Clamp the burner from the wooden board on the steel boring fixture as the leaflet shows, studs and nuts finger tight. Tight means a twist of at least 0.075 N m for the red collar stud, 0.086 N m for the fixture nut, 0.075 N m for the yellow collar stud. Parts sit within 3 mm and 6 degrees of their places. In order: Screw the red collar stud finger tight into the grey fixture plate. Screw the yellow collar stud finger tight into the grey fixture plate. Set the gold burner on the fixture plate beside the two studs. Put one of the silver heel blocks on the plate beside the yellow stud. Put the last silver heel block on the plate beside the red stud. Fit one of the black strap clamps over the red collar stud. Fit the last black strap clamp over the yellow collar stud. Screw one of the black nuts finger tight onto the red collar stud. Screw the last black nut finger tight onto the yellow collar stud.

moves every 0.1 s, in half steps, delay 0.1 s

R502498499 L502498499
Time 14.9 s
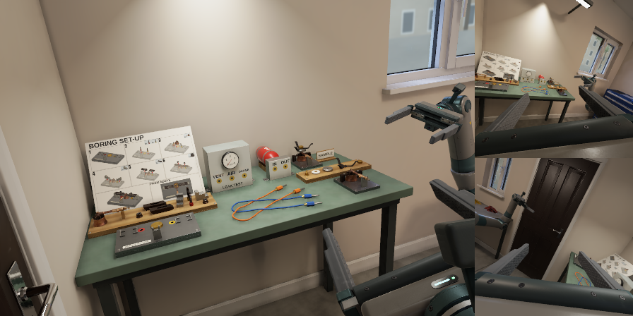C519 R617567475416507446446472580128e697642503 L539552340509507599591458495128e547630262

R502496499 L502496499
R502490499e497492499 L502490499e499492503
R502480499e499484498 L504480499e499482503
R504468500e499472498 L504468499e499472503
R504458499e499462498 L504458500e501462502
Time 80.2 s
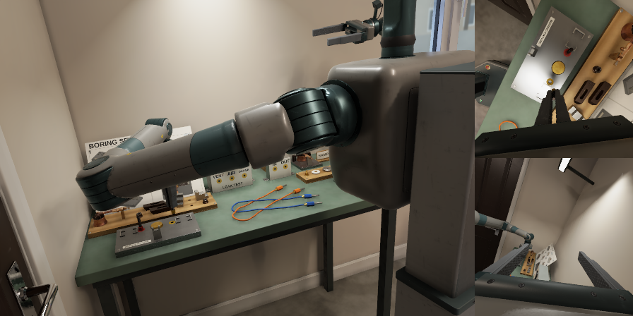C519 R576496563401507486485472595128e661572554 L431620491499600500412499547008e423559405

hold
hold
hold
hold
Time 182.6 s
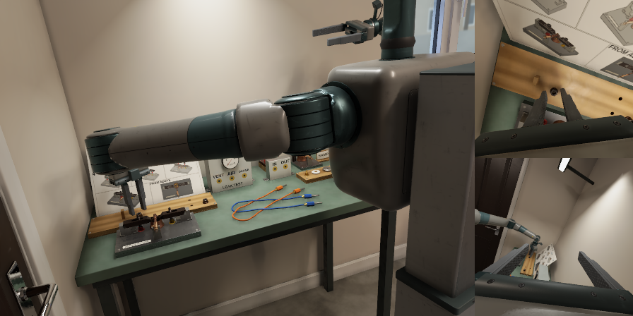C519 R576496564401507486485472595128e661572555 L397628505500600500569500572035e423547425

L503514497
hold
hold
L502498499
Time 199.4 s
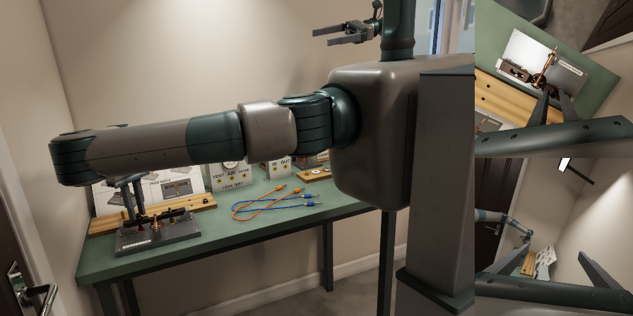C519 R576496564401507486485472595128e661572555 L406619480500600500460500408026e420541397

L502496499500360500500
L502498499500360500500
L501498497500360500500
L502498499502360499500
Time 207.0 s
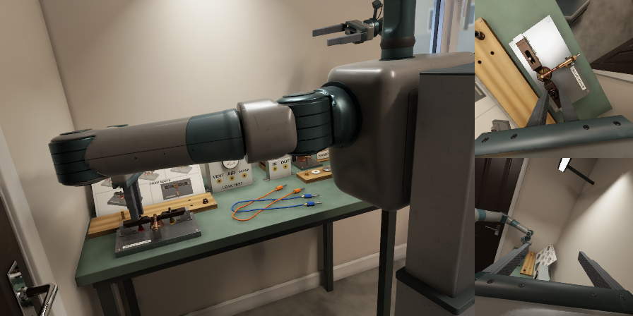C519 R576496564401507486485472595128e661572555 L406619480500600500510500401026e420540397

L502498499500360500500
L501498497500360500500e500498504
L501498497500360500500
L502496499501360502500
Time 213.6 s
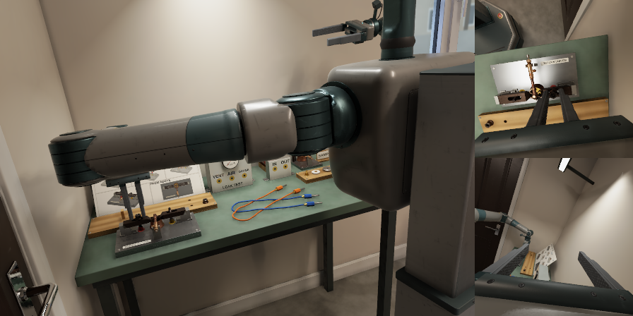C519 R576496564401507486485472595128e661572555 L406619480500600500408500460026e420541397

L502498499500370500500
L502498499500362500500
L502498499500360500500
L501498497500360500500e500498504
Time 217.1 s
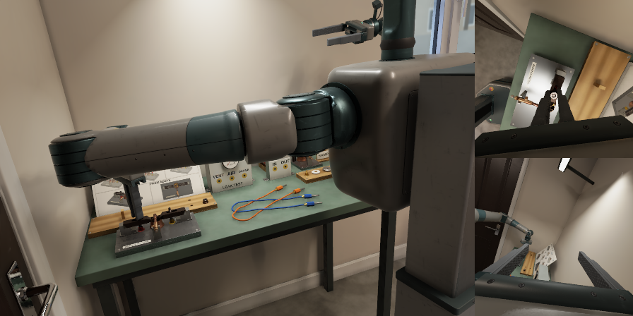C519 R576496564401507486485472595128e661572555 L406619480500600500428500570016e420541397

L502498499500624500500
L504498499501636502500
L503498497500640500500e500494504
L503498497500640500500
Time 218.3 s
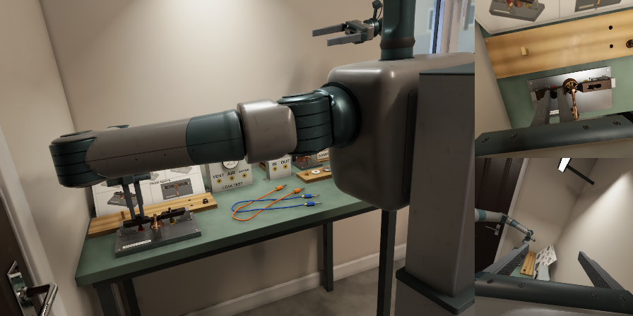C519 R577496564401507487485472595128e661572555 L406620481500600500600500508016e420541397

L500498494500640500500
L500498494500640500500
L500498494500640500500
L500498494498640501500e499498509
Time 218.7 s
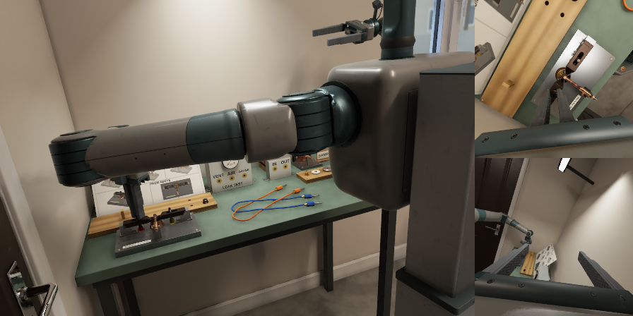C519 R577496564401507487485472595128e661572554 L406620481500600501575500433016e420541397

L498498494498640501500
L498498494498638501500
L499498496500638500500
L499498496501640502500e500498504
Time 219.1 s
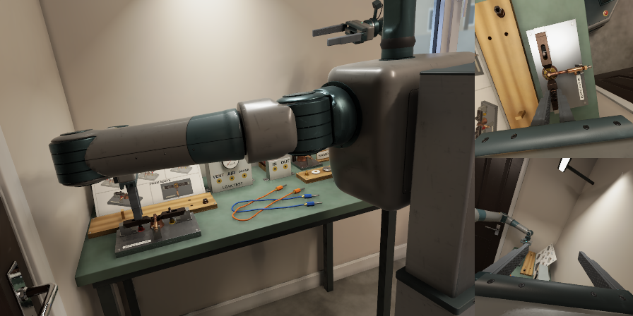C519 R577496564401507486485472595128e661572555 L406620481500600500504500400016e420541397

L499498496501640502500
L497498497501640502500
L497498497501640502500
L499498498501632502500
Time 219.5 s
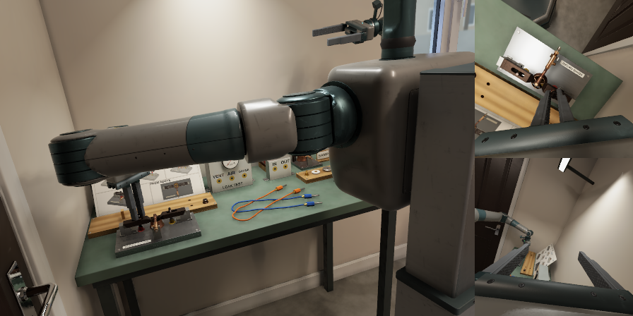C519 R577496564401507486485472595128e661572555 L406620480501600500431501428016e420541397

L499498498501596502500
hold
hold
hold
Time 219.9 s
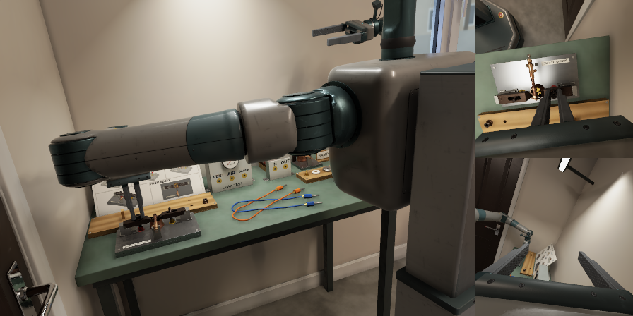C519 R576496564401507486485472595128e661572555 L406620480500600500404500471016e420541397

hold
hold
L500498500500500500510
Le499496509
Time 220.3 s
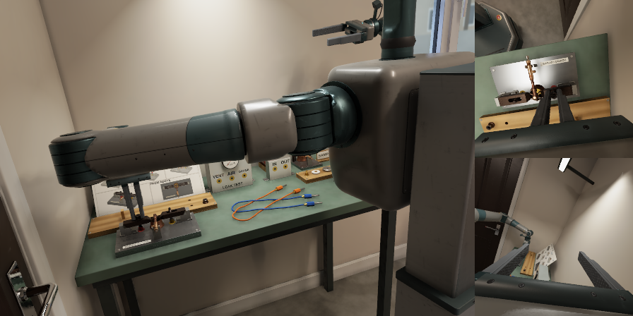C519 R576496564401507486485472595128e661572555 L406620480500600500404500472027e420541397

hold
hold
L503496497500476500500
L501496497500434500500
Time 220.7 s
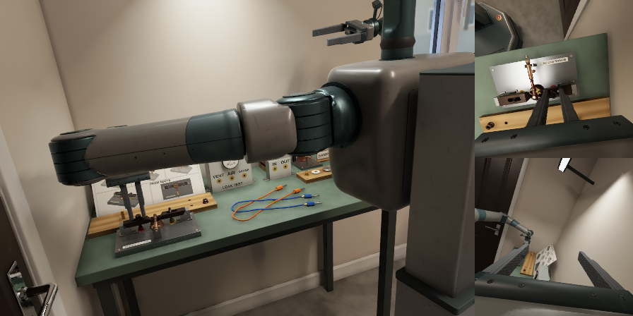C519 R576496564401507486485472595128e661572555 L406620480500600500405500470026e420540397

L501498497500394500500
L502498499500370500500e500498504
L502498499500362500500
L502498499500360500500
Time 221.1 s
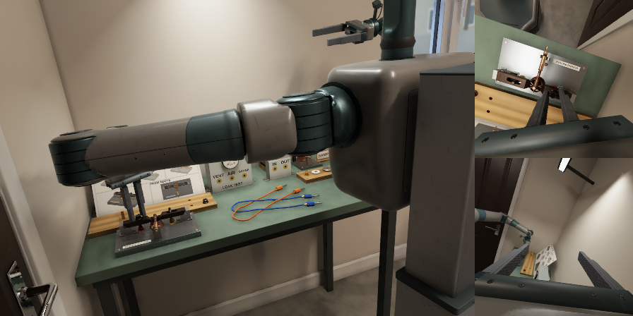C519 R576496564401507486485472595128e661572555 L406620480500600500443500418026e420540397

L502498499500360500500
L501498497500360500500
L501498497500360500500
L503498497500360500500e500498504
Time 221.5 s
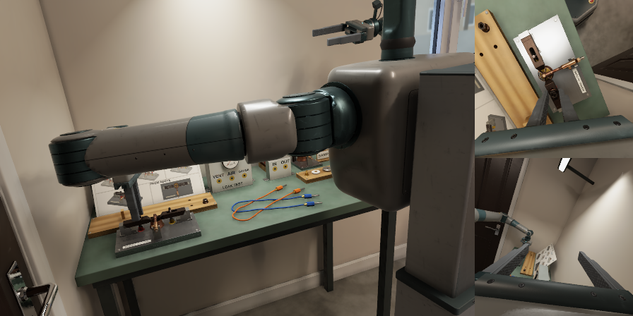C519 R576496564401507486485472595128e661572555 L406620480500600500520500402026e420541397

L504498499500360500500
L502496499500360500500
L502498499500360500500
L502498499500360500500
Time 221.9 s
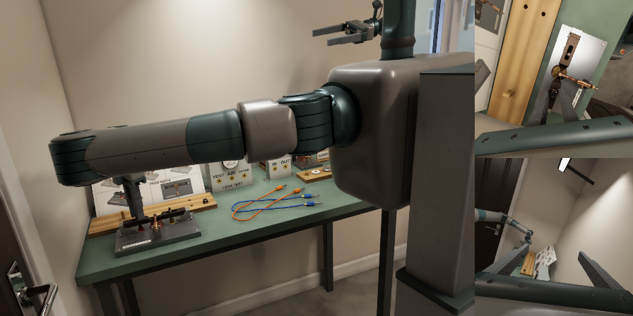C519 R576496564401507487485472595128e661572555 L406620480500600500585500447026e420541397

L502498499500360500500e500496504
L502498499500360500500
L502496499500360500500
L501498497500360500500
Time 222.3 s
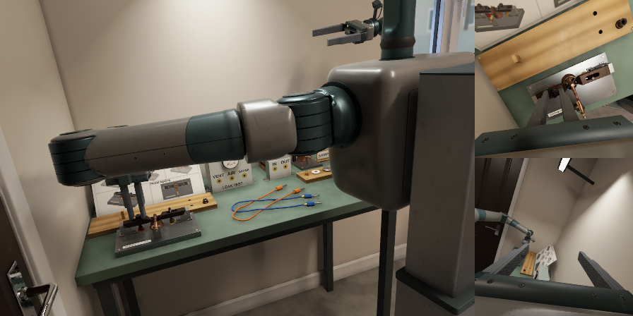C519 R576496564401507486485472595128e661572555 L406620480500600500597500524026e420541397

L501498497500360500500
L501498497500360500500
L502498499500360500500
L502496499500360500500e499500509
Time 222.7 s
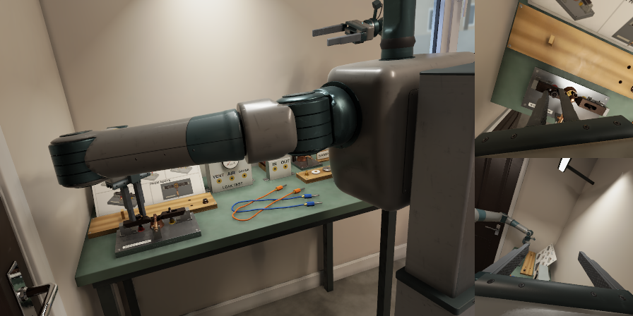C519 R576496564401507486485472595128e661572555 L406620480500600500550500587026e420541396

L502498499500360500500
L502498499500360500500
L502498499500360500500
L501498497500360500500e499500509
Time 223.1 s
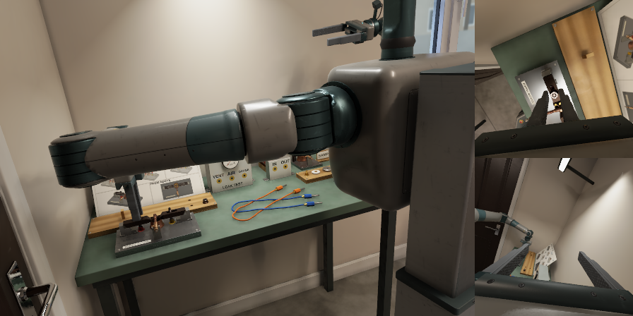C519 R576496564401507486485472595128e661572555 L406620481500600501463500593026e420542396

L501498497500384500500
L501498497500426500500
hold
hold
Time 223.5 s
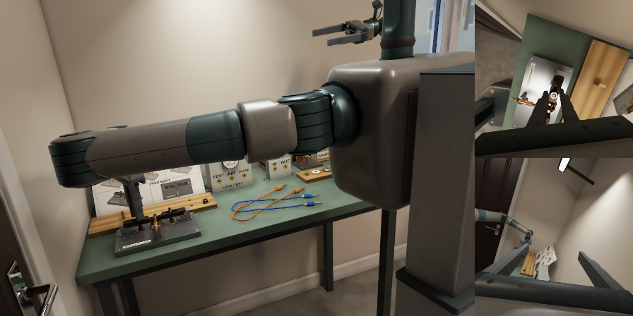C519 R576496564401507486485472595128e661572554 L406620480500600500428500570026e420541396

L502498499500498500473
hold
hold
hold
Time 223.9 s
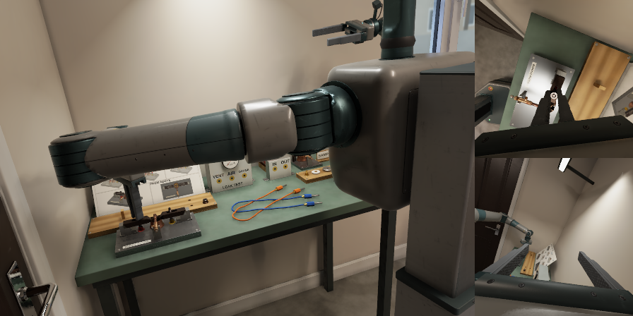C519 R576496564401507486485472595128e661572554 L406620480500600500428500569016e420541397

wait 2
L502498499500544500500
L502498499500588500500
L504498499500624500500
L504498499500634500500e500496504
L504498499500636500500
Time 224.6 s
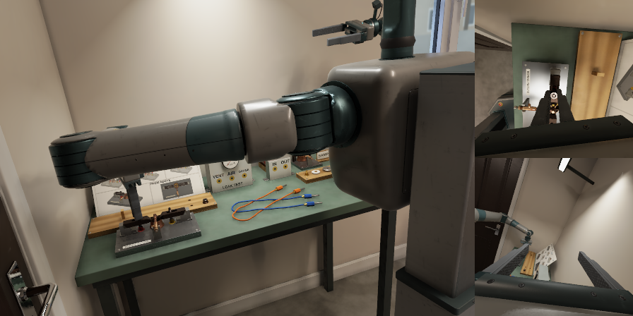C519 R576496564401507486485472595128e661572555 L406620481500600500467500595016e420542397

L503498497500636500500
L503498497500638500500
L503498497500638500500
L503498497500638500500
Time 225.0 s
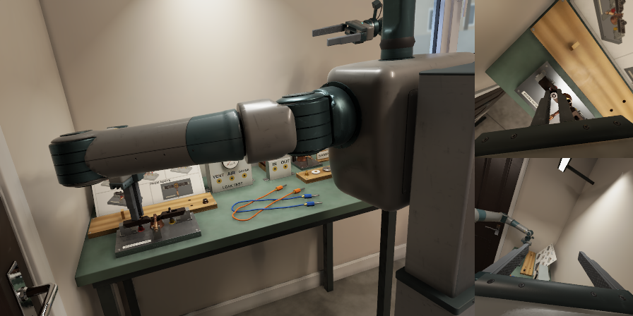C519 R576496564401507486485472595128e661572555 L406620481500600500544500590016e420541397

L502498495500636500500e500496504
L502498495500636500500
L502498495500638500500
L502498495500638500500
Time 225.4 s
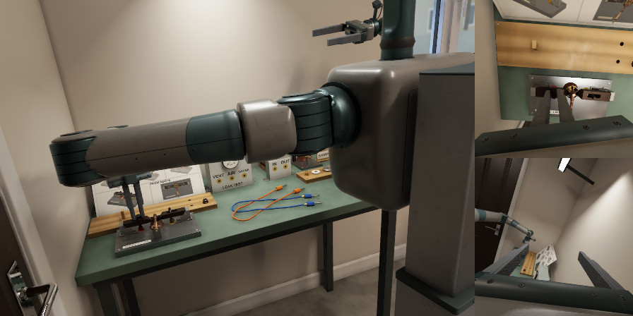C519 R577496564401507487485472595128e661572555 L406620481500600500595500532016e420541397

L502498493500638500500
L502498493500636500500
L500498494500636500500e500496504
L500498494500636500500
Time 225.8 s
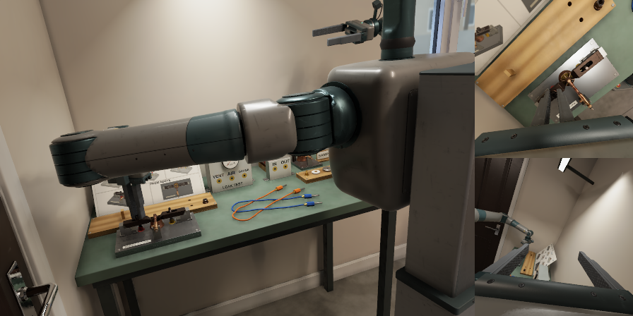C519 R577496564401507487485472595128e661572555 L406620481500600500589500455016e420541397

L500498494500638500500
L498498494500638500500
L498498494500638500500
L498498494501636502500e500498504
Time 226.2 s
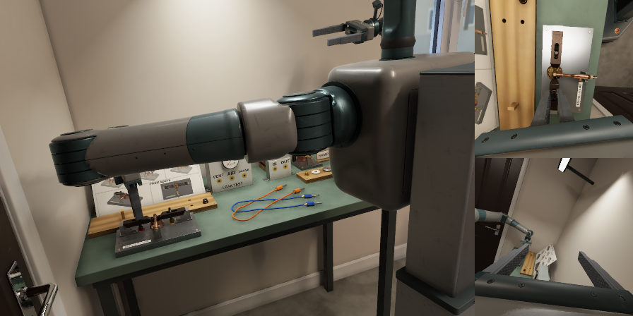C519 R577496564401507486485472595128e661572555 L406620481501600500531500405016e420541397

L498498494501636502500
L497498497501636502500
L497498497501636502500
L497498497501638502500
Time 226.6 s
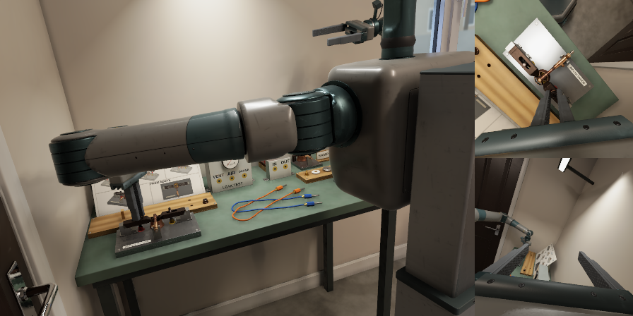C519 R577496564401507486485472595128e661572554 L406620480501600500455500411016e420541397

L497498499501630502500e500498504
L497498499501594502500
hold
L499498498500520500500
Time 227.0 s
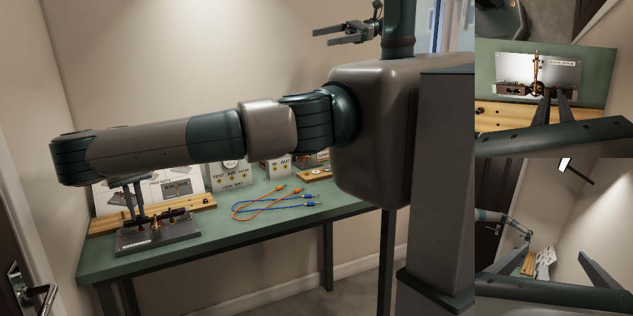C519 R577496564401507486485472595128e661572555 L406620480500600500409500458016e420541397

hold
hold
hold
L499498498501518502500
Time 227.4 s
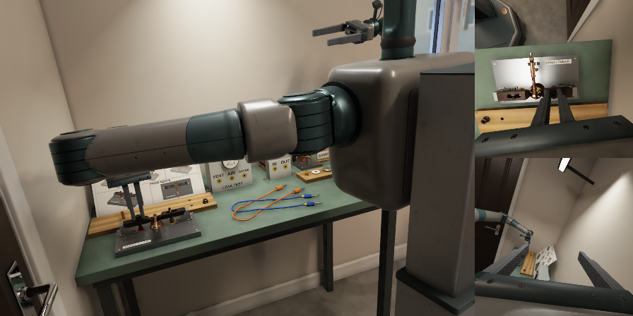C519 R576496564401507486485472595128e661572555 L406620480500600500407500462016e420541397

L499498498501532502500
L499498498501530502500
hold
L500498500500508500500
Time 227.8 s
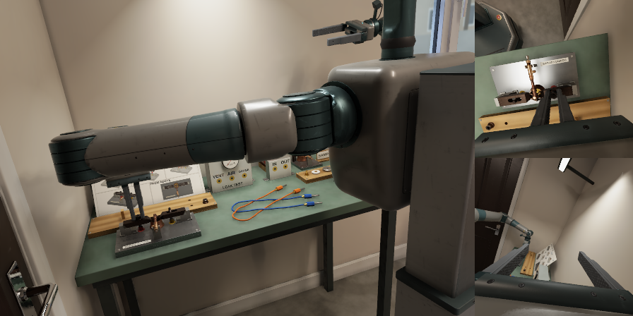C519 R577496564401507486485472595128e661572555 L406620480500600500403500475017e420541397

hold
hold
hold
L500498500500502500511
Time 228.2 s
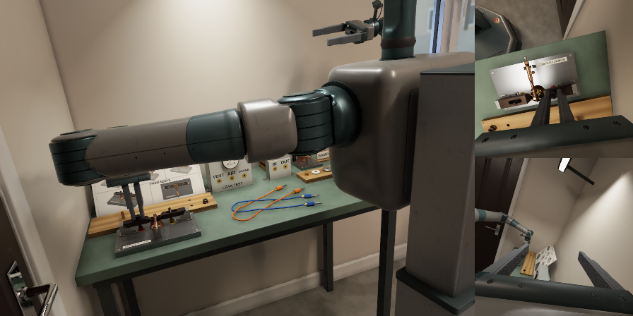C519 R577496564401507486485472595128e661572555 L406620480500600500403500476017e420541397

hold
hold
hold
hold
hold
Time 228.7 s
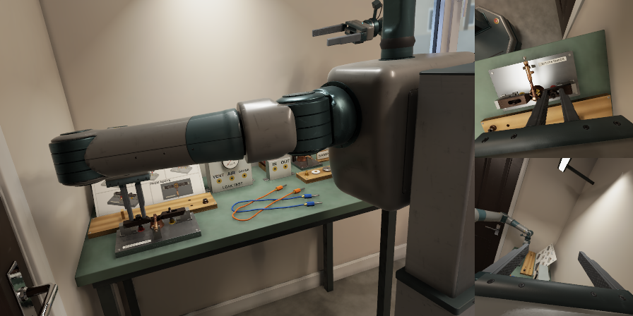C519 R576496564401507486485472595128e661572555 L406620480500600500403500477028e420541397

hold
L501492497
L501484497
L502470499501498502500
L504460500500494500500
L514462508500478500500
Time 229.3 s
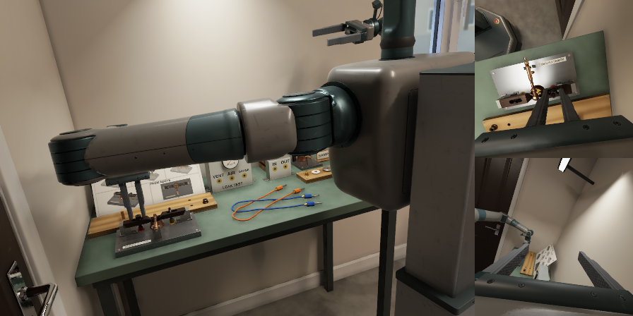C519 R576496564401507486485472595128e661572555 L406617480500600500403500477028e420540397

L523472517500458500500
L542484531500428500500
L553492544500404500506e498496541
L564496551500388500500e499498554
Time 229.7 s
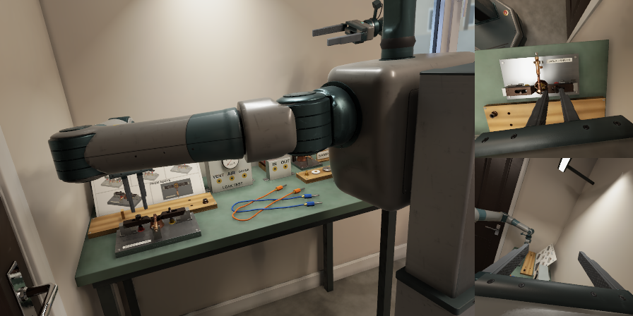C519 R576496564401507487485472595128e661572555 L410613484500600500413500451028e420539400

L565498555500382500500e499496556
L567498554500378500500
L567496554500376500500
L568496556502374499500
